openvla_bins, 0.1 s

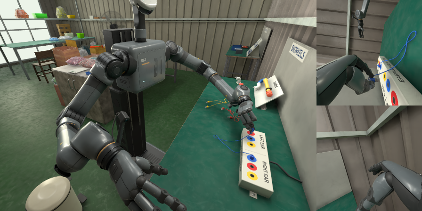R 23 180 317, 86 46 24, 16 20 -97, 96, tips 17 -13 122, 29 106 123, 6 107 125, -18 107 121. L 450 107 704, 33 90 -30, 68 0 73, 1, tips 16 -34 123, 24 -57 125, 6 -44 66, -13 -42 59. Base. Camera 559, 0 -86 -51

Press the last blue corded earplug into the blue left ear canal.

128 128 128 128 128 128 255 128 128 128 128 128 128 128 128 128 128 128 128 130 131 129 129 129 126 0 128 128 128 128 128 128 128 128 128 128 128 128 128 128 128
